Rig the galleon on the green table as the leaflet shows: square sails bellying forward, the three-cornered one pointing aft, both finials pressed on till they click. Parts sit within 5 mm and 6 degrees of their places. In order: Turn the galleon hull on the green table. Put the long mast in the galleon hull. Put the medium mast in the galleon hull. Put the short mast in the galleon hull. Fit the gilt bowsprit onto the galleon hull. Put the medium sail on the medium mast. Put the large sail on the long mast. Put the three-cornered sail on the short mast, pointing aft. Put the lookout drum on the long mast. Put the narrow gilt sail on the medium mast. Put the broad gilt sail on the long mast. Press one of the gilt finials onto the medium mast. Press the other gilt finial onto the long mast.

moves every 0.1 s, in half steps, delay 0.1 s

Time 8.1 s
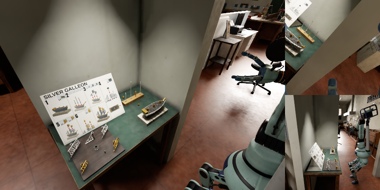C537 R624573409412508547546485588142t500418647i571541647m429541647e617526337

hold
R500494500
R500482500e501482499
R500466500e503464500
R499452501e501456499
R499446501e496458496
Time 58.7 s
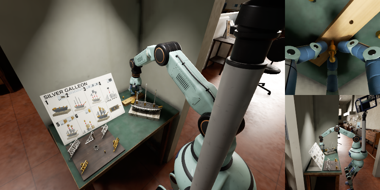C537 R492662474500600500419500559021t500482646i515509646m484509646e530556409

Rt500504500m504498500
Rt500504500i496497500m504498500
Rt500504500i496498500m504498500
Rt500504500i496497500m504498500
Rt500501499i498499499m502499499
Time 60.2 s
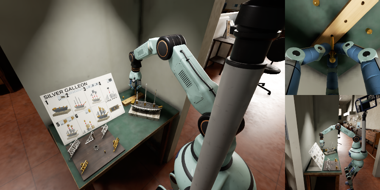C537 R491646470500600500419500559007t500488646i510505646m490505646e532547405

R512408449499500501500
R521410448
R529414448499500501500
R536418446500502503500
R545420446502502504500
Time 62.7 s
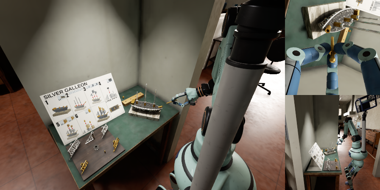C537 R555640422419555519466429562007t500488646i510505646m490505646e589521394

R485526505502502507500
hold
R499502499500500500500
hold
hold
R494506500
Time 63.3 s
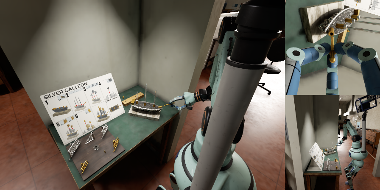C537 R553644422417553520469428562007t500488646i510505646m490505646e590526398

R487514499
R487512499
R492506500
R493504502
R492506503
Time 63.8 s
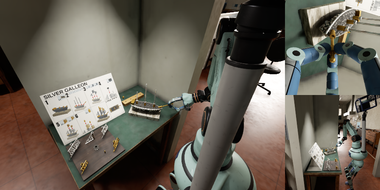C537 R550646422417553520469428562007t500488646i510505646m490505646e589527401

hold
hold
hold
R493504502
R483510503
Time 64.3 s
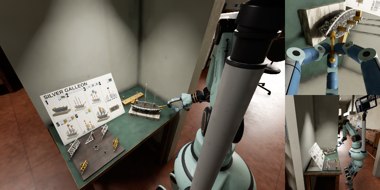C537 R550647423417553520469428562007t500488646i510505646m490505646e589528401

R480512503499498499500
R485512505
R492506503
R497502500
hold
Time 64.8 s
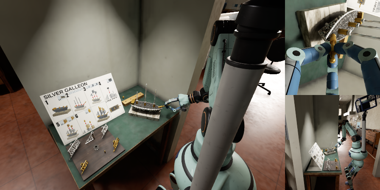C537 R546649424417553519468428562007t500489646i510506646m490505646e586530403

hold
Rt500506497i493495496m507496496
Rt500502499i497498499m502499499
Rt500499500i501501500m499501500
Rt500497500i503502500m497502500
Rt500495500i504502500m496502500
Rt500491500i508504500m492505500
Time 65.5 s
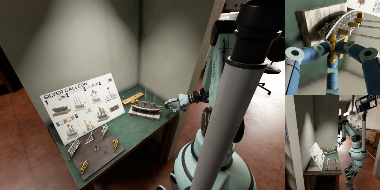C537 R546649424417553519468428562011t500487646i512507646m488507646e586530404

Ri506504500m494504500
Ri504503500
hold
hold
R506496500
R521486495
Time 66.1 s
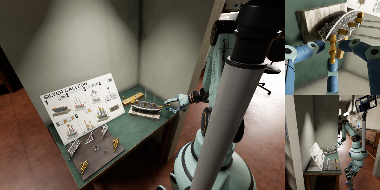C537 R546649424417553519468428562027t500478646i518511646m482511646e586530404

R538474492
R549462488500500497500
R552450488503498494500
R549428486502496489500
R543410480502496486500
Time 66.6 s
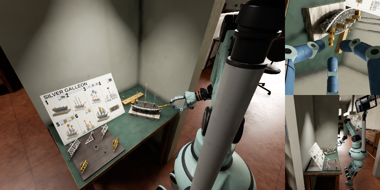C537 R556641421419555519466429561027t500478646i518511646m482511646e590522394

R527398474502496486500
R507398469502494486500
R479404464502492483500
R451414459502492483500
R426432456504492481500
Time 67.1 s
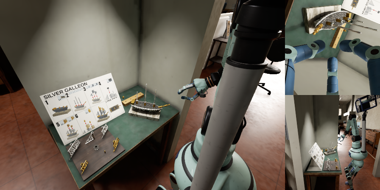C537 R559613413428567517452434558027t500478646i518511646m482511646e571503353

R411450458502492480500
R401466462502490480500
R397478464502490480500
R394490467501490479500
R391498467501490479500
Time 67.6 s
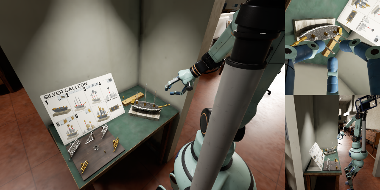C537 R537604404440579514437443552027t500478646i518511646m482511646e566502326

R391504470501490479500
R393510471501490479500
R392516473502488480500
R389522473501488482500
R390528474499490480500
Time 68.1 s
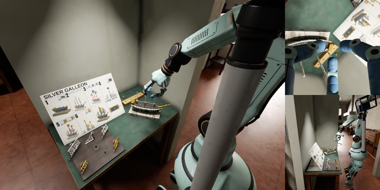C537 R506606395459591510420459544027t500478646i518511646m482511646e577501335

R392532475499490480500
R392538475499488480500
R394544475498488479500
R399550477497488480500
R402554479498488482500
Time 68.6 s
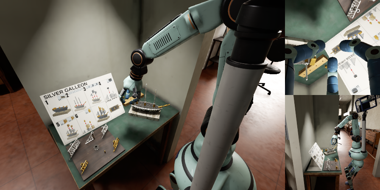C537 R478616389477597506410477536027t500478646i518511646m482511646e552506354

R406560481498490482500
R412568480497490483500
R420578483498490485500
R427584487497490486500
R443588491497492486500
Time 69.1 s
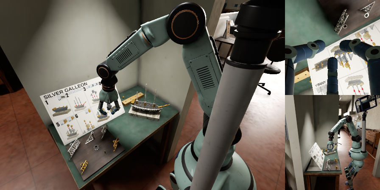C537 R456632385492600502404492529027t500478646i518511646m482511646e528518361

R460588493497492489500
R477576495498494493500
R490554499
R499528501500500500500
hold
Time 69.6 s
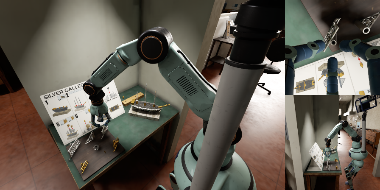C537 R447653383502600499403502523027t500478646i518511646m482511646e509534365

hold
hold
R507514498500498500500t500498500i503501500m497501500
R513528498499498501500
R508536500i502501500
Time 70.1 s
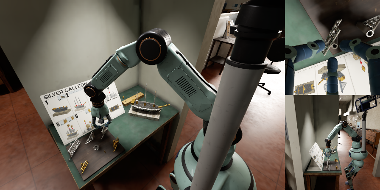C537 R448656383502600499403502522030t500477646i520511646m480511646e509535365

R503538500
R499534501
R499526501
hold
R500504500
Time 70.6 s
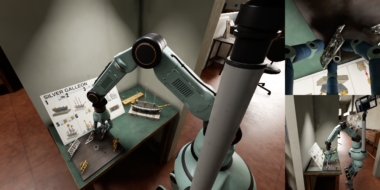C537 R448664383501600499403502522032t500476646i521512646m479512646e506539367

hold
hold
Rt500504500i496498500m504498500
hold
Ri496498500
Rt500504500i496498500m504498500
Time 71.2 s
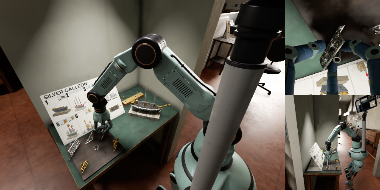C537 R448664383501600499403502522025t500480646i518510646m482510646e506539367

Ri496498500m504498500
Rt500503500i496498500
Rt500504500i496497500m504498500
Ri496497500m504498500
Rt500504500i496497500
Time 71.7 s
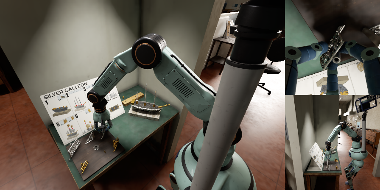C537 R448664383501600499403502522014t500485646i513507647m487508647e506539367

Rt500504501i500500499m499500500
Ri500501500m499501500
Rt500504501m499501500
Rt500502500m501500500
Rt500504498i495497498m505497498
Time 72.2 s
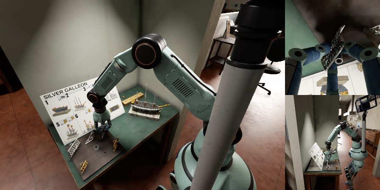C537 R448664383501600499403502522011t500489648i512507647m486508647e506539367

Rt500506496i491495495m509495495
Rt500508495i489493493m511493494
R500490500i491494494
R501470499t500508496i491495495
R503450500i492495496
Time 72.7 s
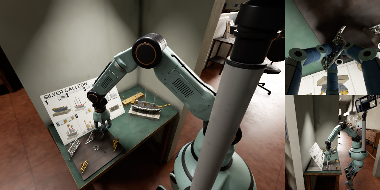C537 R449662383501600499403502522006t500491646i509505645m489506645e506539366

R506438503
R516428507
R527416515500500497500
R539412523
R548414531
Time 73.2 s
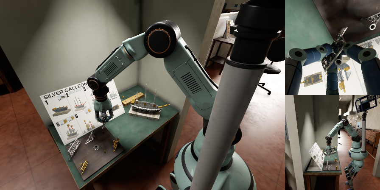C537 R453643386502600499403502522005t500491646i509505645m490506645e515528364

R555420535
R558424538500500497500
R564430540
R567434543
R569438546500500497500
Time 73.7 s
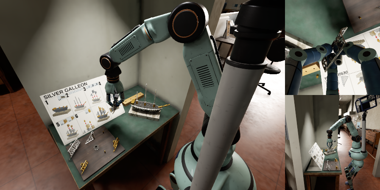C537 R469622395502600499403502522005t500491646i509505645m490506645e532516363

R571440547
R572444548500500497500
R574448550
R575454551500500497500
R577458553501500496500
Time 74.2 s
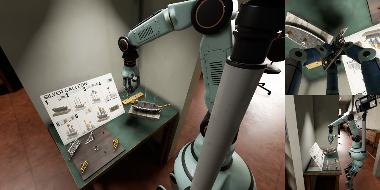C537 R489607408503600499403503523005t500491646i509505645m490506645e548508360

R578462554
R581466554500500497500i493494496m508495496
R583476555500500497500
R584488557
R572506551501500496500
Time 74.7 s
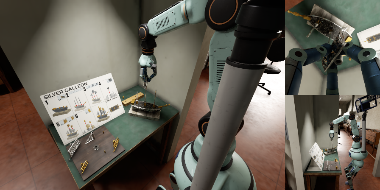C537 R511598422505600498403505523005t500491646i509505645m490505645e557505358

R558526540
R538540527
R517544514
R504532504
R500516500
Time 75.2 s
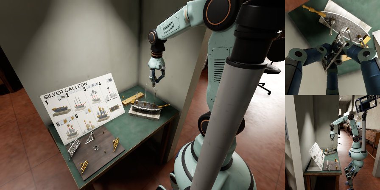C537 R523606430506600498403506523005t500491646i509505645m490505645e558506362

hold
hold
hold
R511502497496502496500
R525504493494502492500t500508496m507494496
R525506493496502493500
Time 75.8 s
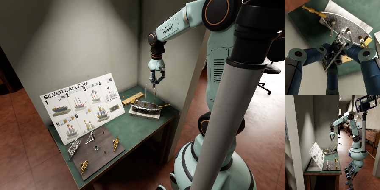C537 R524608429508600497403509523005t500491646i509505645m490505645e557507363

R518506495497502494500
R508508497
R501508499
R500510500
R500510500
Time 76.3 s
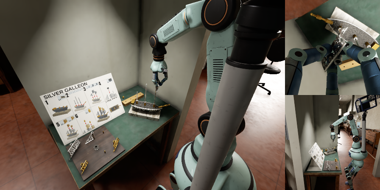C537 R528610428512599495404513524005t500491646i509505645m490505645e557507364

R500506500
hold
hold
Ri494494496
R500510500
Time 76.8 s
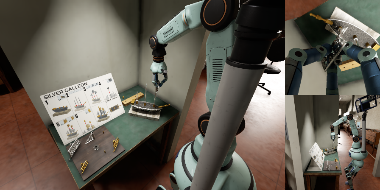C537 R528611428512599495404513524005t500491646i509505645m490505645e557507364

R501530501
R500554503501498499500
R500572503
R500578500
R500578500
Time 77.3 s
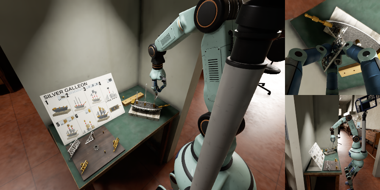C537 R528626428513599495404513523005t500491646i509504645m490505645e553510371

R500568500
R500550500
R501530499
R501512499
R500502500
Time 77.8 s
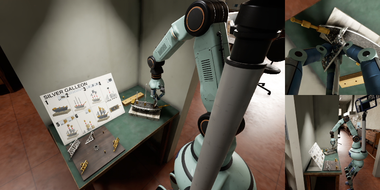C537 R528638428512599495404513523005t500491646i509504645m490505645e550514377

hold
hold
Rt500504498i497497498m503497498
R499500501501500501500t500499500i499500500m501500500
Rt500498500i502501500m498501500
R496498502502502504500t500496500i504502500m496502500
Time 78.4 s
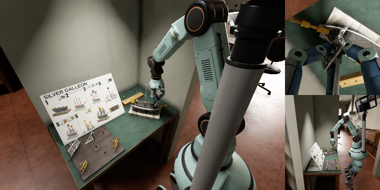C537 R528638428512599496403512523007t500489646i510505646m489505646e550514377

R494498503503502506500t500490500i508505500m492505500
R494498503503500506500t500490500i509506500m491506500
R494500500502500504500t500493500i507505501m494504501
R497496500502500504500t500498500i503502501m499501501
R497476500i500500501
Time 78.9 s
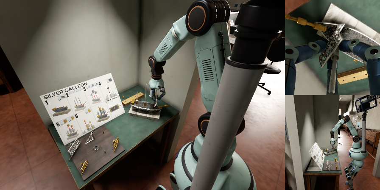C537 R526637429508600498403508524027t500479646i518510646m481511646e550513376

R500454500
R500440500
R500434500
R499434499
R497436497
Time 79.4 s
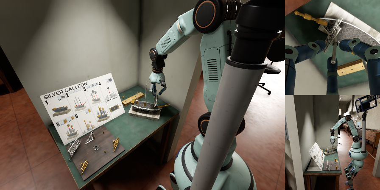C537 R526625429507600499403507524026t500479646i519510647m482510647e554509369

R490444493
R477454484
R452466466
R429476450499500499500
R417490442
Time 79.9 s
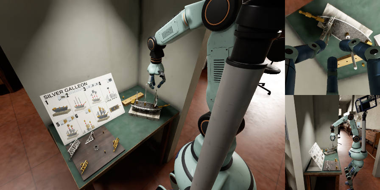C537 R518611424507600499403507524026t500479646i518510647m482510647e556506361

R412498439499500499500
R412504436
R412508436
R412510436
R413514438499500499500
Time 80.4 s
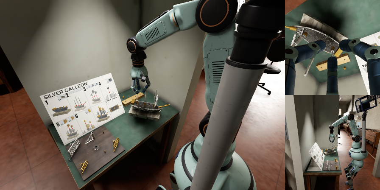C537 R497610409509600499403509524026t500479646i518510647m482510647e550507360

R412516439
R410520438
R413522438499498501500
R413524438
R413524438497500500500
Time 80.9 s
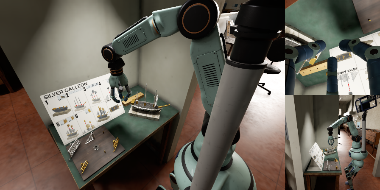C537 R470615391510599498403510523026t500479646i518510647m482510647e533514360

R413528438
R413530441500500500500
R413532441
R416534441
R417538442499500501500
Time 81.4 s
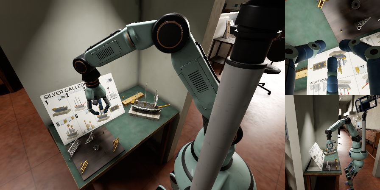C537 R449622376511599498403512523026t500479646i518510647m482510647e518523358

R417542442
R417546445500500500500
R420552448
R426560450
R436568457499498501500
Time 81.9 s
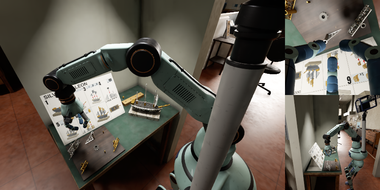C537 R426634361512599498404513523026t500479646i518510647m482510647e500541353

R447572466
R467566480499500501500
R486552495
R496528502
hold
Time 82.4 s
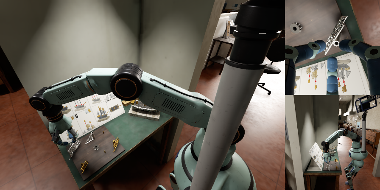C537 R414650353513599497404513523026t500479646i518510647m482510647e489560349

hold
hold
R506518500503498497500t500497500i502502500m497502500
R510536498507496496500
R506540497
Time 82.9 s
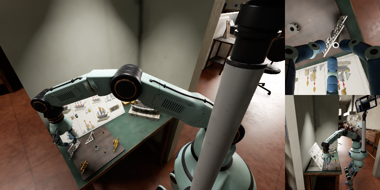C537 R415653353513599498403513522027t500479646i519510647m482510647e488561349

R500534500
R499520501
hold
hold
Rt500505500i495497500m504498500
hold
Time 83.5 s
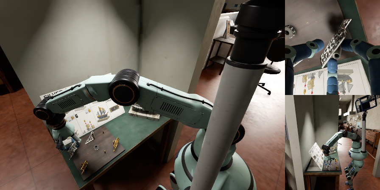C537 R415660353514599500403514522032t500476647i520512647m479512647e487565348

Rt500505500m504498500
Rt500505500i495497500m505497500
Rt500505500i495497500
Rt500505500i495497500m504497500
Rt500505500i495497500m505497500
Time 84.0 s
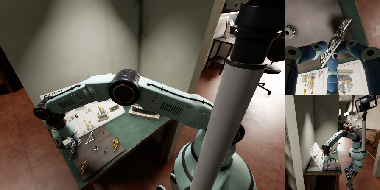C537 R415660353514599500403514522018t500484647i514508647m485509647e487565348

Rt500505500i499499499m505497500
Rt500505500m501500499
Rt500505500m500500499
Rt500502499i494497498m505497498
Rt500504497i490495496m511494495
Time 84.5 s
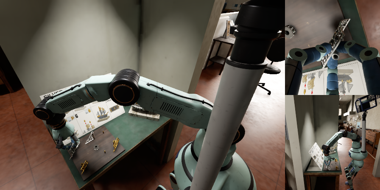C537 R416660353514599500403514522010t500491647i513507647m487508647e487565348

Rt500506495i486493493m515491492
Rt500507495
R500496500t500507496i488495494m513493493
R501480499i488496494m512494494
R501458499
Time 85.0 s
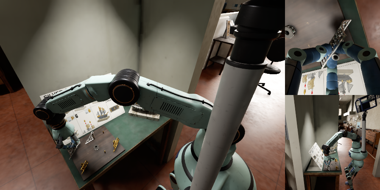C537 R415660353514599500403514522006t500491645i511505646m489506647e487565348

R504440501
R511428505
R525418518
R538412530499500499500
R547414541
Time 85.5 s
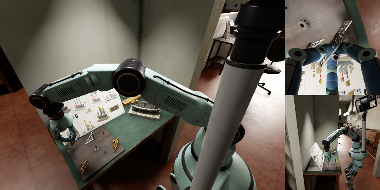C537 R418643355514599500403513522006t500491645i510505646m488505647e492553349

R554420548
R560428553t500506497m513495493
R564434557499502499500
R567436560
R569442561
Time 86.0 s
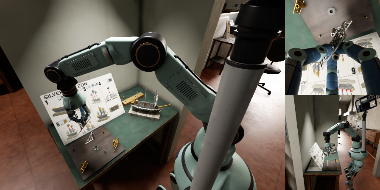C537 R435621369514599499403514522006t500491645i510505646m489506647e510530356

R569446564500500497500
R569448564
R570452566500500497500
R572454567
R573456568500502497500
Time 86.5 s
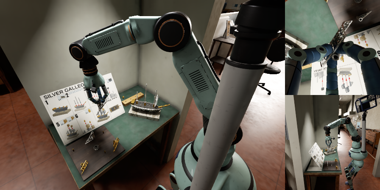C537 R453608384514599499403514522006t500491645i510505646m489506647e523520360

R573458568
R573462568499500499500
R575464570
R576466571500500497500
R576470571
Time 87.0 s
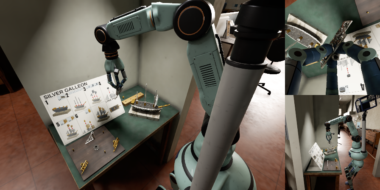C537 R473597403515599497404515522006t500491645i510505646m489506647e537513363

R575472572500500497500
R577476572
R577482572
R577490572
R566502564500500497500
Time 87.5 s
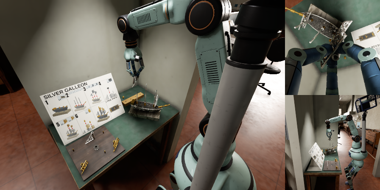C537 R495590422516599496404516522006t500491645i510505646m489506647e547510365

R554516553
R532528533i488496494m514496493
R513532512
R503520503
R500506500
